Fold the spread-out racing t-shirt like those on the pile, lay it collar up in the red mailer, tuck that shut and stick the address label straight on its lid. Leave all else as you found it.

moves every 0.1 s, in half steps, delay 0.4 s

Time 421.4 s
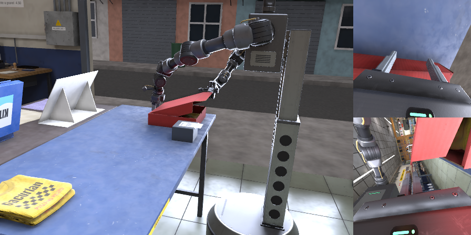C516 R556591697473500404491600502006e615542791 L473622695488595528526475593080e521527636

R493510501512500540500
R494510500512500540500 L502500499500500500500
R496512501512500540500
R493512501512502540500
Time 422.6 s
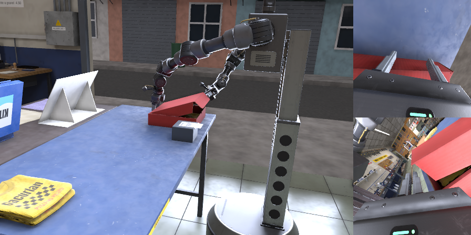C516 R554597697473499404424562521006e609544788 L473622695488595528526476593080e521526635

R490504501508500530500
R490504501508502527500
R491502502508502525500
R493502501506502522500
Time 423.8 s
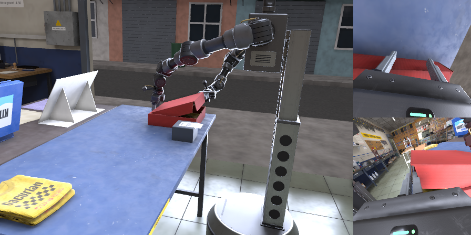C516 R549600699473499404404512527005e604545786 L473622695488595528526476593080e521526636

R510494496490502464500
R510494496490502464500
R510494496490500464500
R510494496488500462510
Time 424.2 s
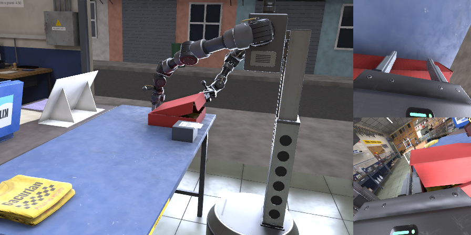C516 R550600698473500404408528526004e605545787 L473622695488595528526475593080e521526636

R509492498488500462508
R509492498491500463512
R509492498491500463500
R509492498490500464514e504494505
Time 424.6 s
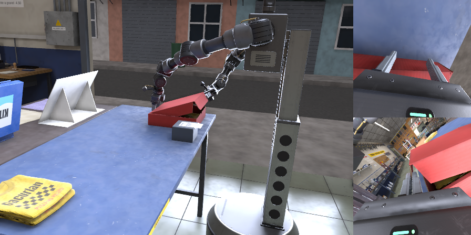C516 R552599698473500404417550524004e608545788 L473623695488595528526475593080e521527636

R506492498490500464500
R504490499489500467500
R505492506493500474500
R509496513495500483500
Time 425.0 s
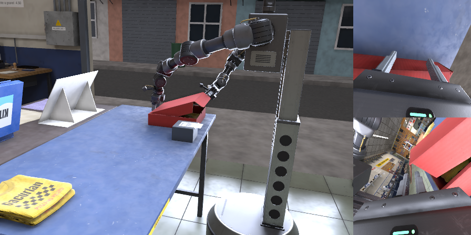C516 R554597697473501404436575518023e610544789 L473623695488595528526475593080e521527636

R508498525498500491500
R509498529499500498503
R509498532500500500500
R509500529
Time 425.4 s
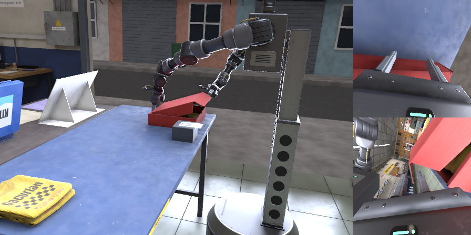C516 R555595698473501404453587514026e611543790 L473623695488595528526475593080e521527636

R507496517499504493500
R505490506498508489503
R506486498497512484500
R505484493497512481504
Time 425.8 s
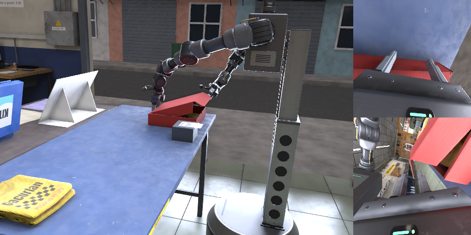C516 R557595704473501404456589513029e614541792 L473623695488595528526475593080e521527636

R505482493498514480500
R503482495499516477504
R505482493497516476500
R503482492496518474504
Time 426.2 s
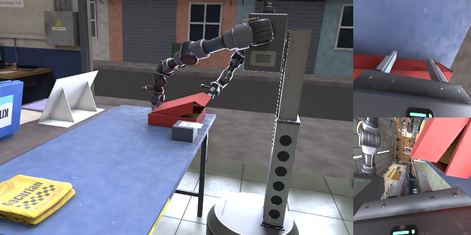C516 R558593705467502405464592514036e619540793 L473623695488595528526475593080e521527636

R503482492497518473500
R503482492497520473504
R503484492496520471500
R504486489495520470500
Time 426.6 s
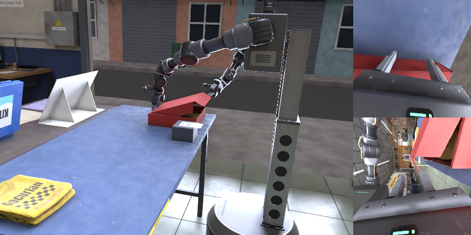C516 R559590703458507409481597516044e624537795 L473623695488595528526475593080e521527636

R501486489496520469500
R499488490496522469500
R499492490496522469500e501494504
R499496490496522469503
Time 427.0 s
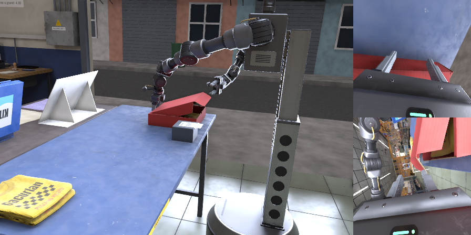C516 R559586702448514416503599515048e629535797 L473622695488595528526475593080e521527636

R497498487498520470500
R495498486499518474500
R494500481497516476500
R491500478496516477500
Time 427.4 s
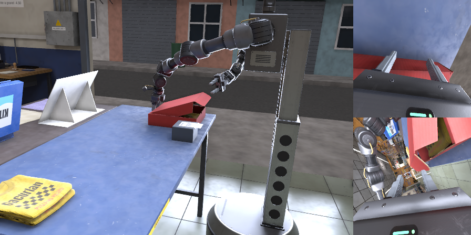C516 R559584700440525424527596510048e631534798 L473623695488595528526475593080e521527635

R487500474497516479500
R485500471499516477500
R484502469499514477500
R482500468497514479500
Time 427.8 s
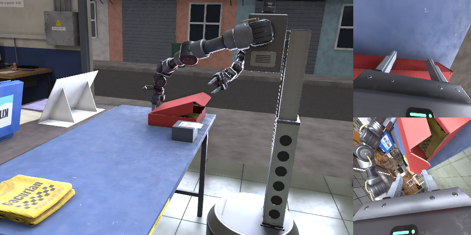C516 R558584697436535431546589503051e629535797 L473622695488595528526475593080e520526635

R481502466497514479500
R480500465498514480500
R481500463498514480500
R481502463498514480500
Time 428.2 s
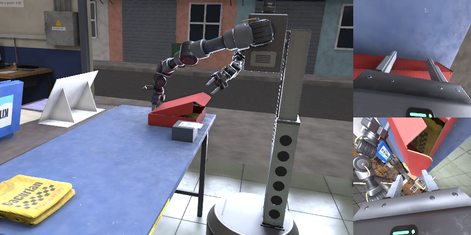C516 R555584691436544438559581497051e622540794 L473622695488595528526475593080e520526635

R481502466498512483500
R479502468498512483500
R482502468500510484500e415480471
R484502469498508486500e414470469
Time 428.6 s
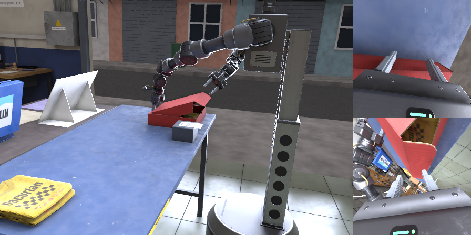C516 R552584685436551442568573490051e610544789 L473622695488595528526475593080e520526635

R486502472498508486500e418466471
R486502478499508487500
R491500487
hold
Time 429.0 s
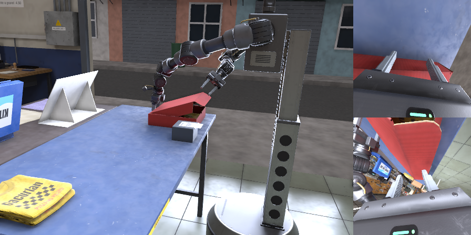C516 R548585678438558447575564483051e595544783 L473622695488595528526475593080e521526635

hold
hold
hold
R497508503
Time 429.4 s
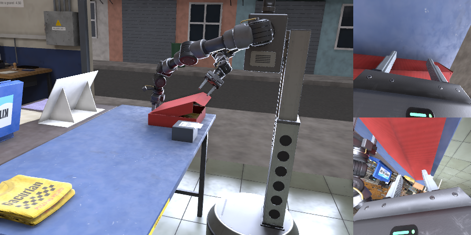C516 R545585673441563450579558479051e581538777 L473623695488595528526475593080e520526635

R494516505
R494518505
R494516502
R494516502
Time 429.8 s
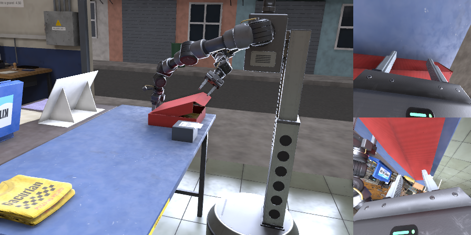C516 R545585673441563450579558479051e581538777 L473622695488595528526475593080e520526635

R494514500
R494516500
R494518500
R493518501500502500500
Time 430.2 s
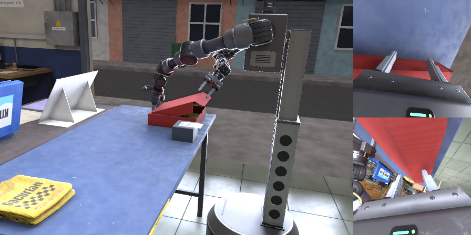C516 R544589674441563450579558479051e584540778 L473622695488595528526475593080e520526635

R491518502
R490520504
R488520505500500500500
R487518503
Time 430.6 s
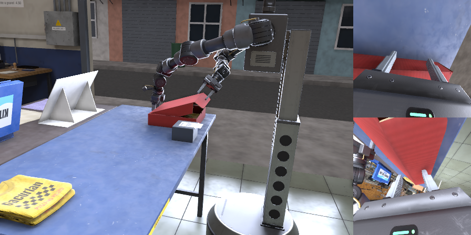C516 R543592674441563450579557479051e585542778 L473622695488595528526475593080e520526635

R487518503
R487518503e497502497
R487516503e497502497
R486514502
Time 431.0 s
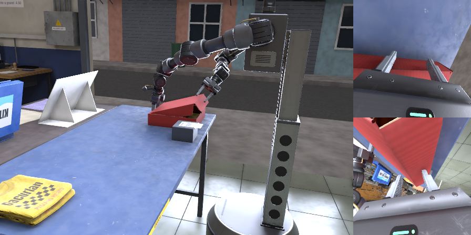C516 R542595675441563449579557478051e587544777 L473622695488595528526475593080e521526635

R486512502
R487510503
R487508503
hold
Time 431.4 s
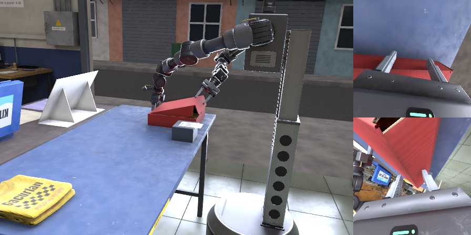C516 R540599675441563449580557478052e587545777 L472622695488595529527475593080e521526635

R490502501
hold
hold
hold
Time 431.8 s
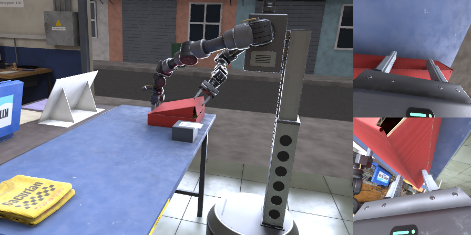C516 R539601676442563449580556478052e587545777 L472622695488595529527476593080e520526635

R489500502
R486500502
R484498503
R486498502
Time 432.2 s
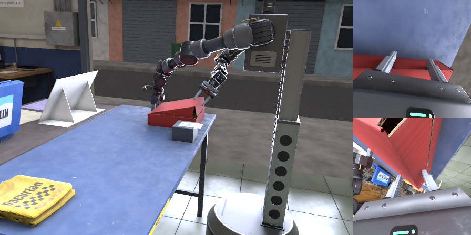C516 R539601676442563449580556479052e587545777 L472622695488595529527476593080e520526635

R486498502500502503497
R487498501
hold
R490498501
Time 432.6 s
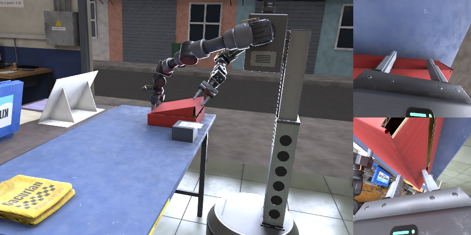C516 R538602676442563449580556479052e586545777 L472622695488595529527476593080e520526635

hold
hold
hold
hold
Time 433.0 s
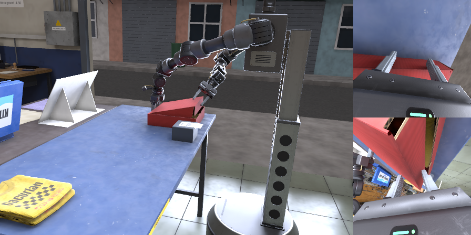C516 R537602676442563449580556478050e586544777 L472622695488595529527476593080e520526635

R493500501
R493504501
R494508500
R494510500
R494512500
R496512501
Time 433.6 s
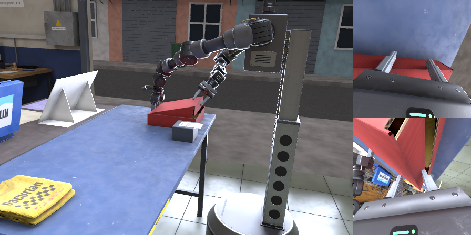C516 R537602676442563449580556478050e586544777 L472622695488595529527476593080e520526635

R497512500
R497510500
R497510500501500502509
R497508500500498500500
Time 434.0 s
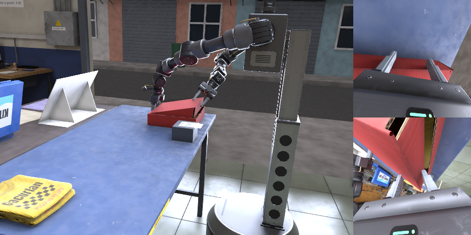C516 R537604676441563449580556478050e587546776 L472622695488595529527476593080e520526635

R498506501499498496517
R501504502499500490500
R503504500500500484505
R506506498500502484500
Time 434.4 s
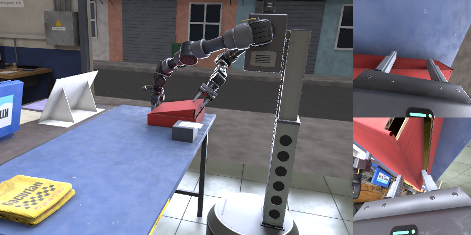C516 R537606676441563449580556478049e588548776 L472622695488595529527476593080e520526635

R506510498501502483500
R506512498501502486500
R503510497501500492500
R504514499499500496500e495498497
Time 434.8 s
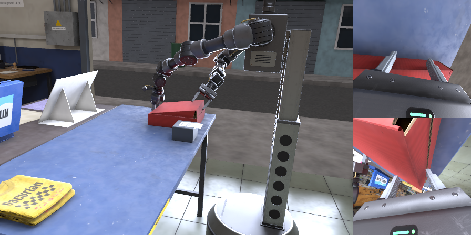C516 R538607676445566448583552479070e585545776 L473622695488595528527476593080e521526635

R503514500
R503514500
R503514500
R503514500
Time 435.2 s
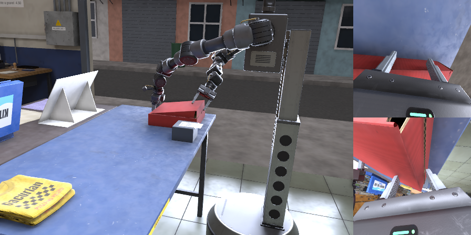C516 R539609676452571449587543478070e581542774 L473622695488595528526475593080e521526635

R502512499
R502512499
hold
R500504500
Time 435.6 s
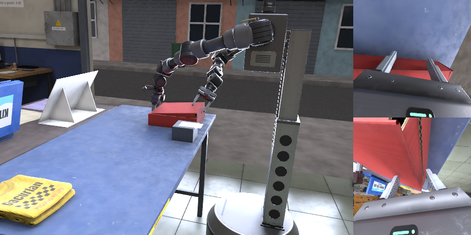C516 R539612676452571448588542477070e581543774 L473623695488595528526475593080e521527635

hold
hold
R500502500
R500506500
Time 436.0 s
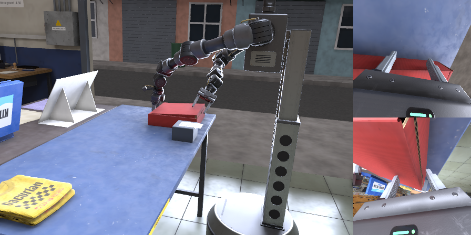C516 R539614676452571449588542477070e582545774 L473622695488595528526475593080e521526635

R502508499
R502508499
R500508500
R500508500
R500508500
R500508500
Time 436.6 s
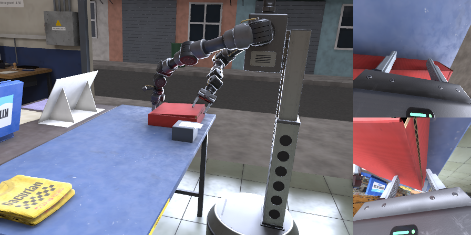C516 R539614676452571449588542477070e582545773 L473622695488595528526475593080e521527635

R500508500
R500506500
R500506500
R500506500
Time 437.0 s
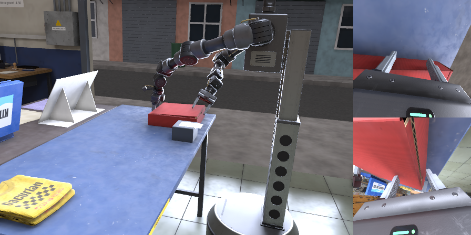C516 R539616676452571448588543477070e583546773 L473622695488595528526475593080e521526635

R500506500
hold
R500506500
hold
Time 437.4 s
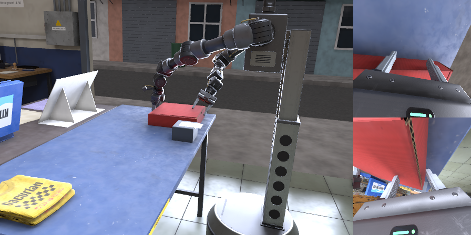C516 R539617676452571448588542477070e583547773 L473622695488595528526475593080e521527635

R499506498
hold
R499506498
hold
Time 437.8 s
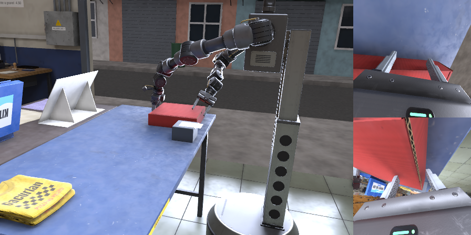C516 R539617676452571448588543478070e584547773 L473622695488595528526475593080e521526635

R500506500
R500506500
hold
hold
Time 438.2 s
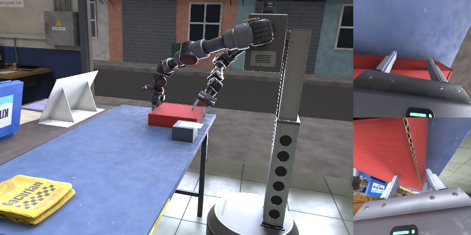C516 R539618676452571449588543477070e584548773 L473622695488595528526475593080e521526635

R502496499 L496482501
R502484499 L491464502
R502472499 L492448499
R502464499 L499446493503498500500
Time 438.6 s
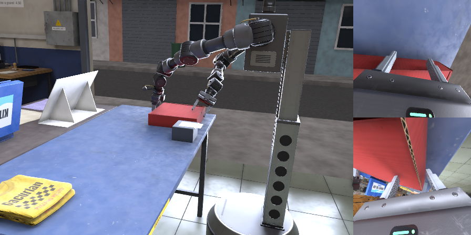C516 R539618676452571448587543477071e584548773 L473622695488595528526475593080e521527635

R503466500503496500500 L503438479506496500500
R500466503506492500500e476462506 L508436466508494501500
R498466507507490499500 L512432450510494502500
R496466511507490499500 L518438439510494502500
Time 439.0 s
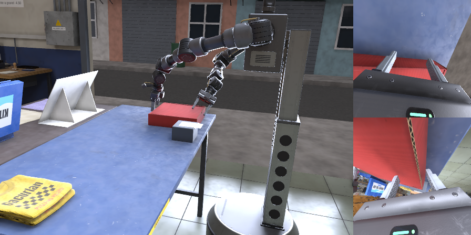C516 R540616676452571449588542477070e583546773 L472617695488595528526475593080e518521633

R495466515508488501500 L523452432511494501500
R494466521508486501496 L528468432514492501495
R490470525508484501500 L530482428515490502500e483490384
R488474526511484501492 L532488424518488503488e491496380
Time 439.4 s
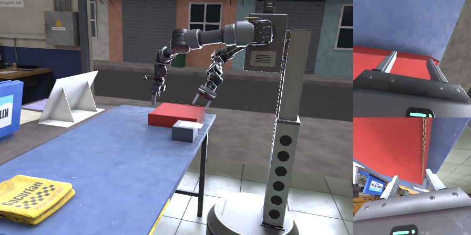C516 R540609676455573449589543483070e579540775 L473604689486593533523471593080e507510617

R489480523511482501500 L536490420521486503500
R489486523514480501496 L539490415521486503495
R488490526514478501500 L544490411521486503500
R487490528515476502496 L547492408524486503493
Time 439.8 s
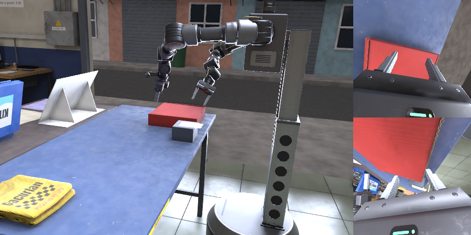C516 R538602680459576449590544493068e576530777 L478596675481590540518463591075e502505593

R484490530517474501500e483454496 L551494407524484503500
R481490530517474501496e481452493 L553494406524484503495
R483492529517474501500e481458490 L553494408524484506500
R482496531517474501496e482460492 L555496411525484504493
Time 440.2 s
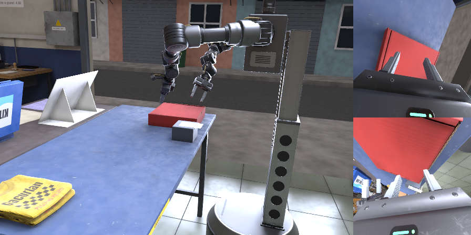C516 R536599685465580451589545510058e573521778 L486594658475583550511451586063e503507567

R480494531517474501500 L558496417525484504500
R480496531517474501496 L559498424527484506494
R480496528517474501500 L560500426529482506500
R477498525517474501496 L560502429531480505494
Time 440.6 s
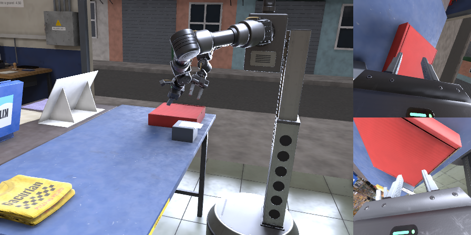C516 R533597691473585455585543531050e570513777 L496592639466572560503437578051e515514540

R477500523517474501500 L560508429532480506500
R477500520518474503500 L558512430531480508494e569536463
R478502517518474503500 L558516433529480509500
R476502516517474501500 L555518438528480507500
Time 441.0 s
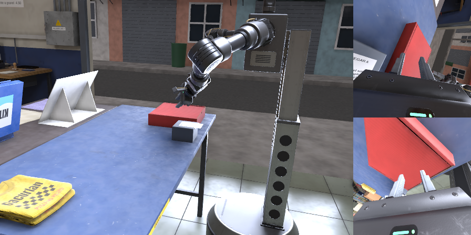C516 R528596698480590461577539551042e566505775 L508592624456559567496424565038e534522518

R478504514517474501500 L556524443529482506500
R478502511515476502497 L554524450528482507500
R478502511515476502500 L551524455527484506500
R478504509514478501500 L545524463524484506500e553558506
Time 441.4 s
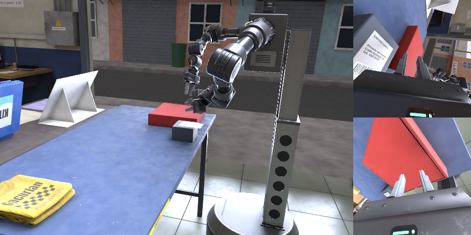C516 R524596702485594469565533568038e561501770 L520593609444543571491412547026e549528509

R480504507514478501500 L543526470524484506500e562560507
R480504507513480502500 L541528477522486504500e563560511
R481502503513482502500 L539532484520488504500e559558515
R481504503511484501500 L539538490517488504500e560558519
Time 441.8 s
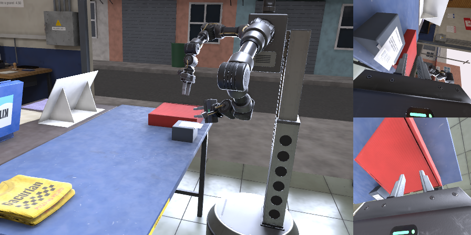C516 R519597704489597477551526582036e557497764 L531597598434527570490405528026e558538509

R484504503510486499500 L533540495514488504500e560556522
R487504503508486501500 L523540499513490502500e555548523
R489502502507488502500 L508540503508494501500e545536521
R490502501506490500500 L498536504506496500500e536526516
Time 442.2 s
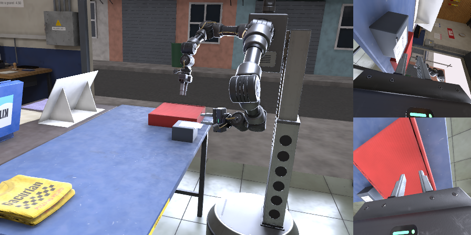C516 R515597705491598483540519590035e553495757 L538602593427516566491401514026e570550511

R493502501 L495524504
hold
hold
L500498500
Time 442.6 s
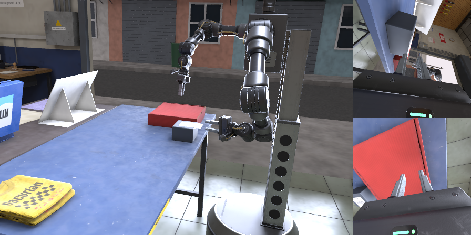C516 R512598706492599490529512595035e550494752 L544611592422507562493400503026e581559515

hold
hold
L494500505
L488498511500500500494e503502500
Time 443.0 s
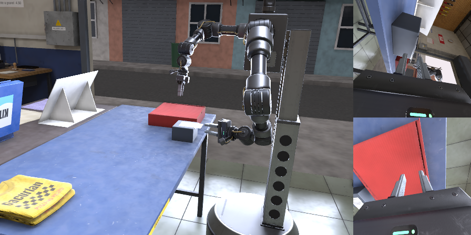C516 R511599706492599491527511596035e549494751 L543614593421506561493400502026e583562517

L483500515e504502502
L481500514500500500490e504504502
L479500516e500504503
L479500516e500504503
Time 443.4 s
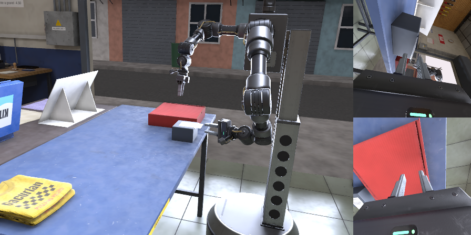C516 R511599706492599491527511596035e549494751 L543614593421507561493400502026e583561517

L485502513e503504503
L488502511e504502502
L491500508e507502502
L494500505e507500499
